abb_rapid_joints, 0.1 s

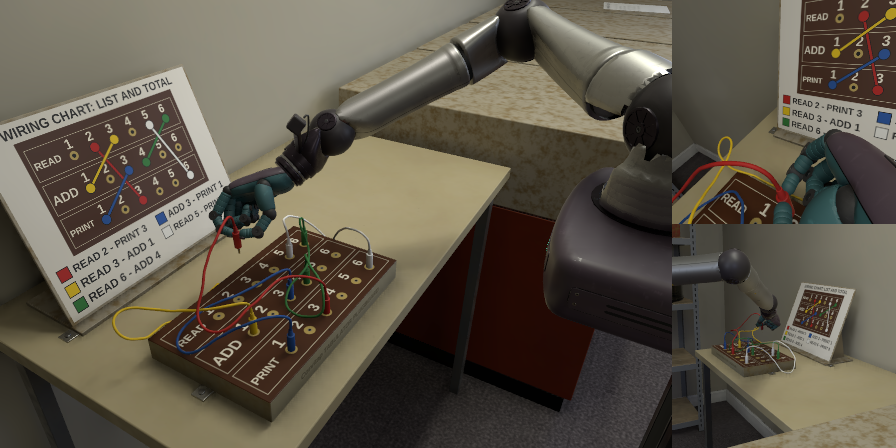R joints 44 85 65 91 -28 16 -4, 599 166 143, -21 70 -68, 96 29 0, 1, tips 17 36 106, 18 58 108, 7 45 63, -10 43 56, -22 42 51. Torso joints 793. Base. Camera 94 694 612, 44 -73 -52, -85 -52 0
MoveAbsJ [44.5,84.7,65.1,91.5,-27.9,16.2,-4.0], vmax, fine, tool0;
g_MoveTo 0.9;
Set_thumb [17.1,35.7,106.4];
Set_index [18.2,58.2,108.0];
Set_middle [6.6,45.0,62.6];
Set_ring [-10.0,43.2,55.9];
Set_little [-22.0,42.1,50.7];
Set_torso [793.3];
Set_base [0.0,0.0,0.0];

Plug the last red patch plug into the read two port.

MoveAbsJ [43.6,91.5,65.0,87.2,-29.8,18.5,-9.2], vmax, fine, tool0;
g_MoveTo 0.0;
Set_thumb [19.1,43.7,102.4];
Set_index [20.2,51.2,104.1];
Set_middle [6.6,44.7,63.1];
Set_ring [-10.2,42.7,55.6];
Set_little [-21.6,42.1,50.7];
Set_base [-0.2,0.0,0.0];
